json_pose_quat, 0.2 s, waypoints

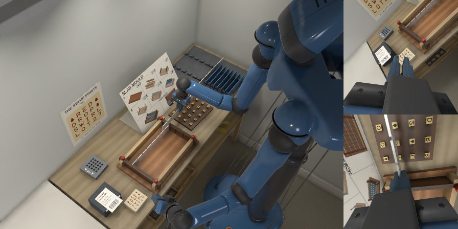R 437 -310 128, 5 -7 -100, -82 57 -8, 3. L 542 290 251, 49 -66 -57, -82 -14 -55, 10. Base. Camera 484 873 1580, 0 -62 -79, -100 -2 2
{"right": {"position": [0.437, -0.310, 0.128], "rotation": [0.007, -0.461, 0.886, -0.041], "gripper": 0.003}, "left": {"position": [0.542, 0.290, 0.251], "rotation": [0.048, 0.596, -0.654, 0.462], "gripper": 0.010}, "base": [0.000, 0.000, 0.000]}

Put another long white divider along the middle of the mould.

{"right": {"position": [0.459, -0.260, 0.128], "rotation": [0.013, -0.463, 0.885, -0.043], "gripper": 0.000}}
